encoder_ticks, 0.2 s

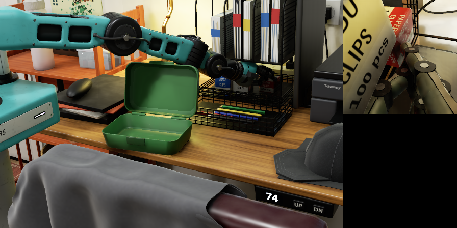R joints -60 94 29 -1 -9 -6, 453 750 790, 44 80 -40, 12 40 91, 0, tips 0 19 115, 19 8 131, 0 25 131, -19 8 131. Camera 978 -633 1283, -50 78 -38, 85 52 -5
1371,3114,2375,2033,1950,1980,0,0,19,115,19,8,131,0,25,131,-19,8,131

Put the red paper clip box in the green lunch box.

1375,3114,2371,2021,1977,1980,0,0,26,109,19,9,131,0,16,130,-19,8,131
